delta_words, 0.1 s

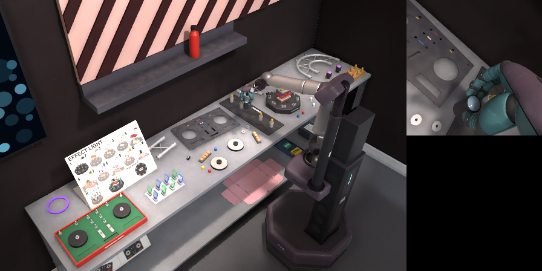R 245 1382 1836, 0 100 0, -74 0 67, 20, tips 15 30 124, 24 65 125, 6 65 125, -10 43 56, -22 42 50. Base. Camera 1588, -1 67 75, 100 1 0

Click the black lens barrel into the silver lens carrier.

R right 64 up 6 away 69 cw 3 close 14t501519494i498489496m500491497r500499500l501500500
